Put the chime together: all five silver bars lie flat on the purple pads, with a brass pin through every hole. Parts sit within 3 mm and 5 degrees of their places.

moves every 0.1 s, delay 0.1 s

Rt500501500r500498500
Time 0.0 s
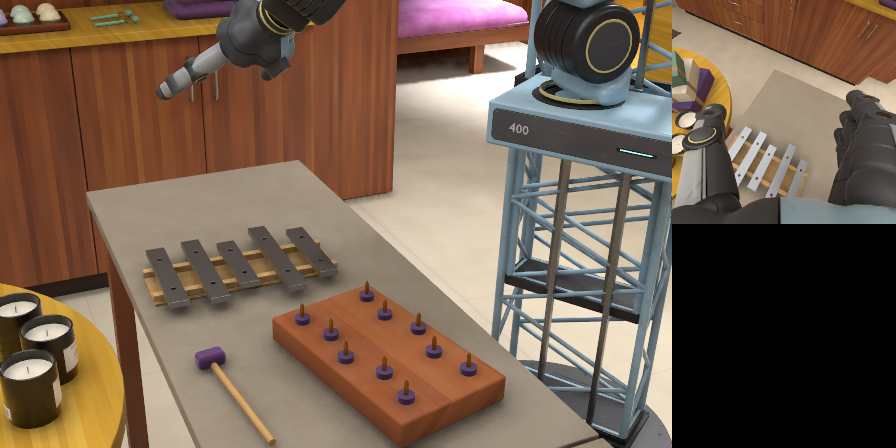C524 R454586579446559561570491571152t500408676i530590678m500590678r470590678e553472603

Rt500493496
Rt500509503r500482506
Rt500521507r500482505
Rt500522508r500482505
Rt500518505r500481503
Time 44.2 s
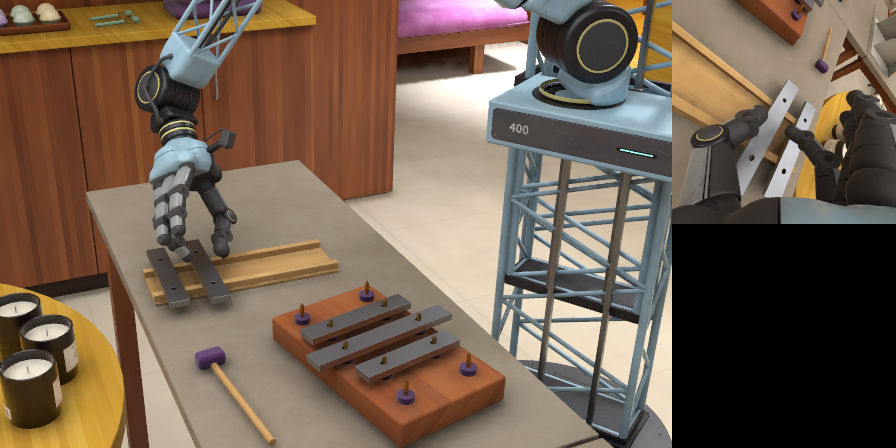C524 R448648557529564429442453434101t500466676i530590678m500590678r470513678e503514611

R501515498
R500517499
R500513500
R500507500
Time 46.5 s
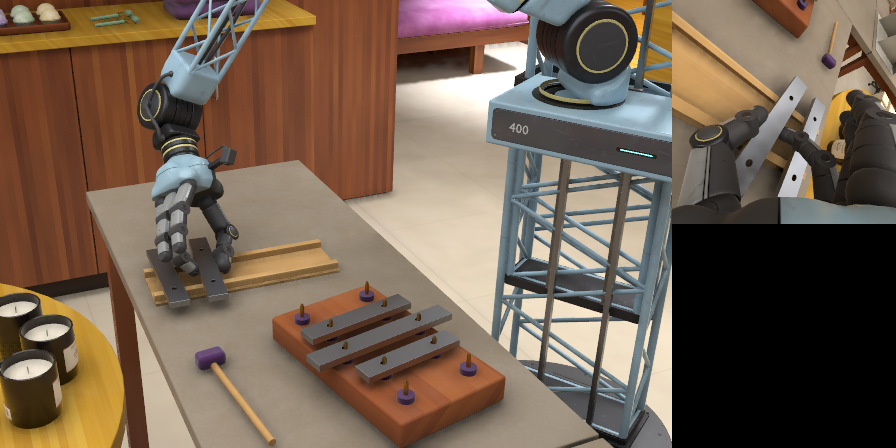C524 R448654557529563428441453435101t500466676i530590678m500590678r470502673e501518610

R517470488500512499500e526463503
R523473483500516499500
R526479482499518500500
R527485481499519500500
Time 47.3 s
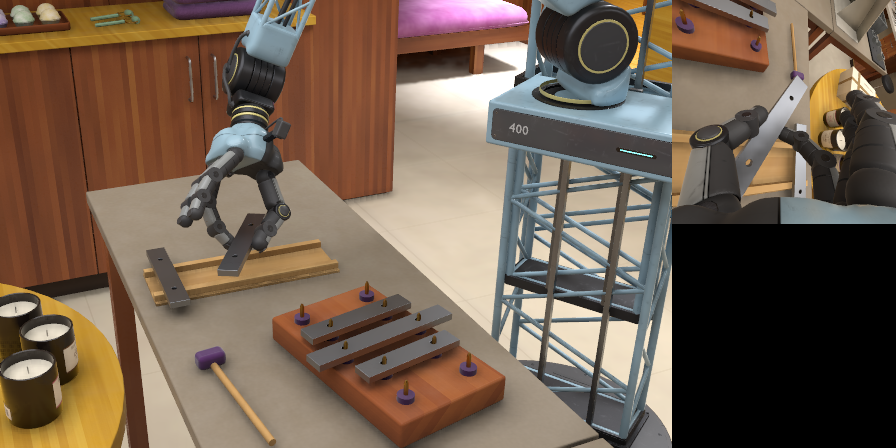C524 R465637544495562422417453468101t500466676i530590678m500590678r470502673e523491610

R523495484500517499500
R522496484500517499500
R522497484500516499500
R521498484500516499500
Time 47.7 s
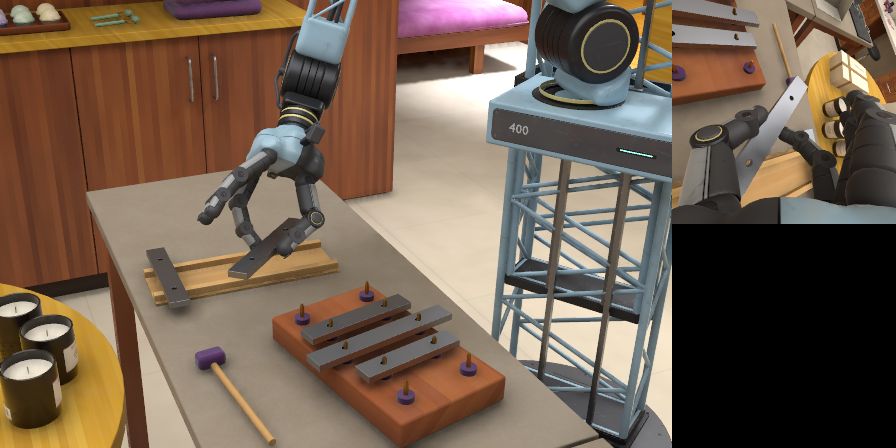C524 R475635537475562426411454491101t500466676i530590678m500590678r470502673e532484606

R521498483499515500500
R522499483499515500500
R522501482500515500500
R522501481500515499500
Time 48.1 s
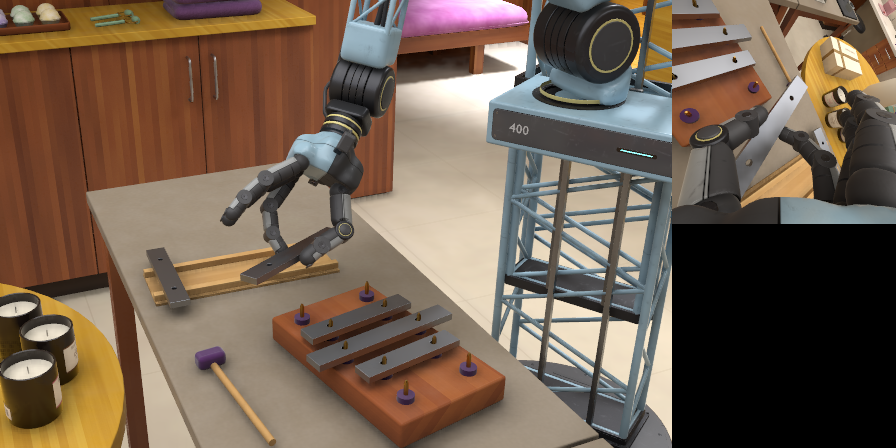C524 R483635530460562433411455512101t500466676i530590678m500590678r470502673e541481596

R523503481500515499500
R523506482500513500500
R520509483500511500500
R514510488500508500500
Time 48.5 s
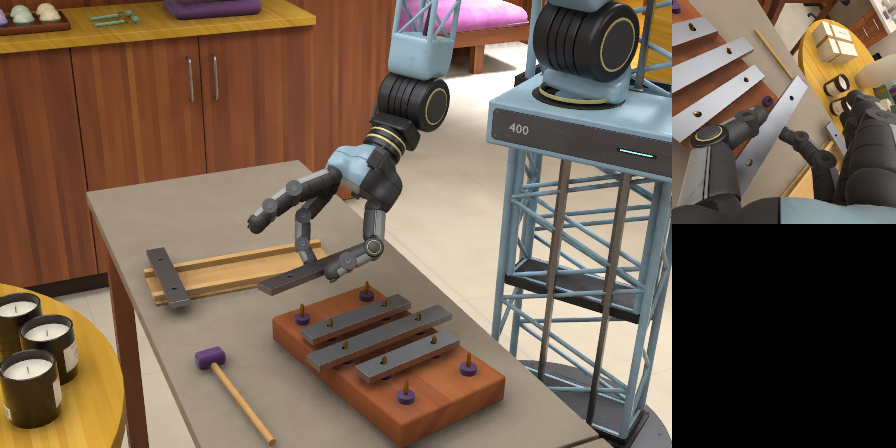C524 R493636523447562443415456530101t500466675i530590678m500590678r470502673e551480582

R508509493500505500500
R503505498500503500500
R501502499
hold
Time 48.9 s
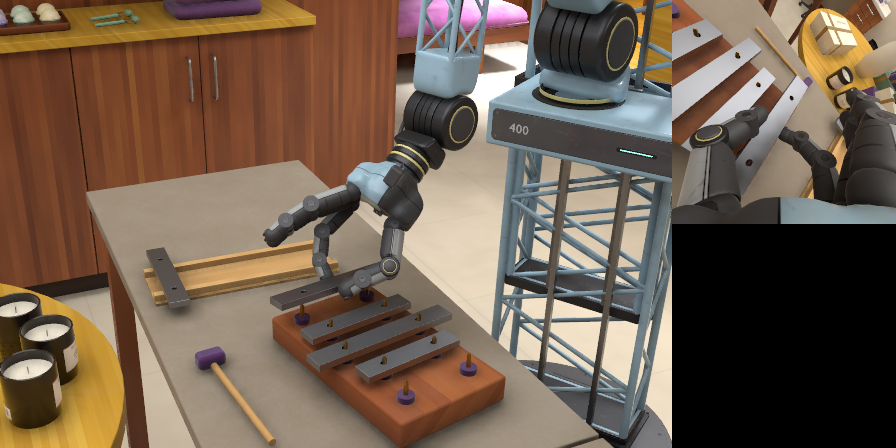C524 R497640519442563448418456537101t500466676i530590678m500590678r470502673e553483574

hold
hold
R499500499
R499502498501501500500
R499503498502501500500
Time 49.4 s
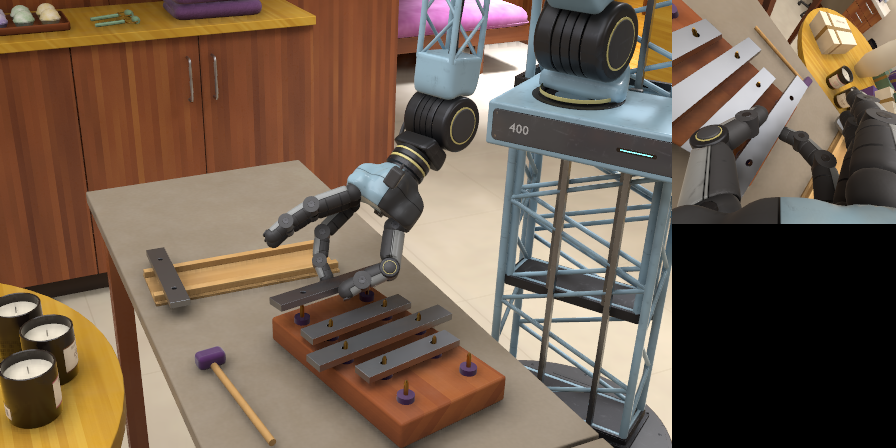C524 R497640519442563448418456538101t500466675i530590678m500590678r470502673e553483574

R500504499
R500505500
R500505501499500499500
R500505500
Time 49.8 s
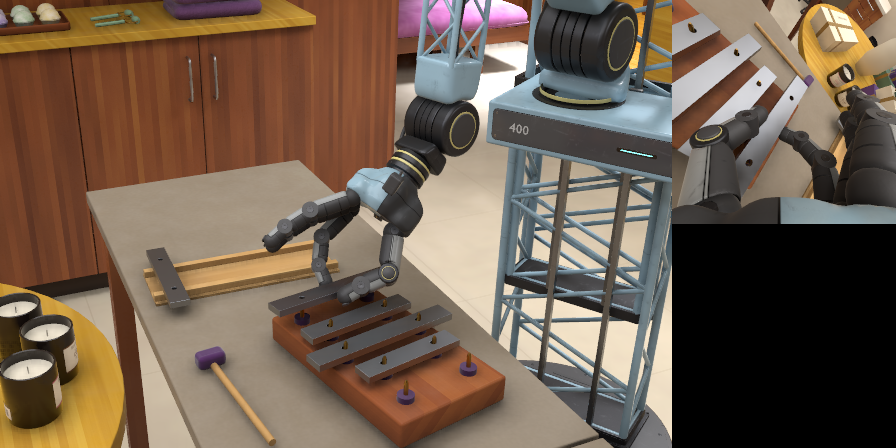C524 R497642519442563449419455538101t500466676i530590678m500590678r470502673e553484572

R500505501498500499500
R500505500498500499500
R500504501498500499500
R500503501499500499500
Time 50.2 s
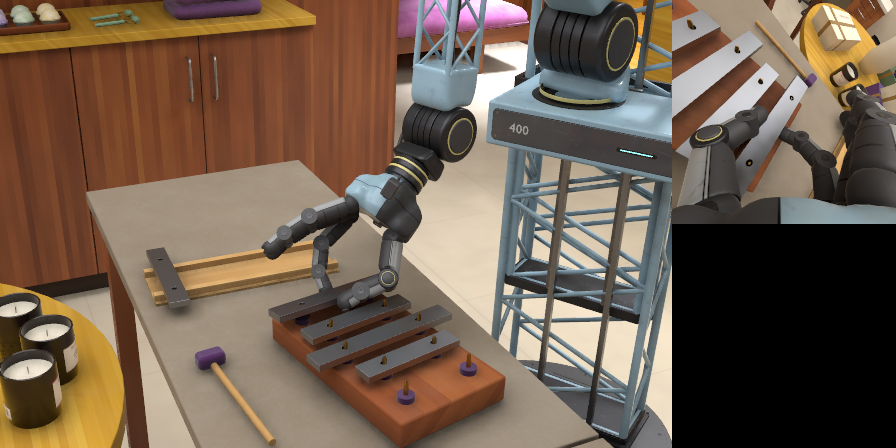C524 R497645519443563448418457539101t500466675i530590678m500590678r470503673e550486571

R500503500
hold
R500500500
hold
